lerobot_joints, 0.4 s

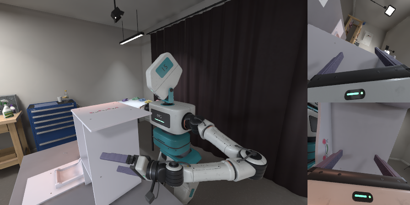R joints 58 61 -56 64 -16 94 -92, 480 -268 307, -7 100 0, 100 7 0, 128. L joints 60 74 -63 109 -19 25 44, 547 175 345, 54 -84 -6, 49 25 84, 128. Torso joints 316. Base. Camera 682 658 703, -58 -78 -22, -80 60 -3
{"right_j1.pos": 58.2, "right_j2.pos": 60.5, "right_j3.pos": -56.1, "right_j4.pos": 64.3, "right_j5.pos": -15.9, "right_j6.pos": 94.3, "right_j7.pos": -91.6, "right_grip.pos": 100, "left_j1.pos": 60.5, "left_j2.pos": 74.3, "left_j3.pos": -62.6, "left_j4.pos": 108.6, "left_j5.pos": -19.1, "left_j6.pos": 25.2, "left_j7.pos": 44.0, "left_grip.pos": 100, "t1.pos": 315.5, "forward.pos": 0.0, "left.pos": 0.0, "turn_left.pos": 0.0}

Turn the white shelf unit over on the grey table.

{"right_j1.pos": 58.0, "right_j2.pos": 60.5, "right_j3.pos": -56.2, "right_j4.pos": 64.2, "right_j5.pos": -16.0, "right_j6.pos": 94.3, "right_j7.pos": -91.9, "right_grip.pos": 100, "left_j1.pos": 56.7, "left_j2.pos": 64.9, "left_j3.pos": -63.7, "left_j4.pos": 103.6, "left_j5.pos": -14.4, "left_j6.pos": 45.5, "left_j7.pos": 42.2, "left_grip.pos": 100, "t1.pos": 315.5, "forward.pos": -0.1, "left.pos": -0.1, "turn_left.pos": 0.0}
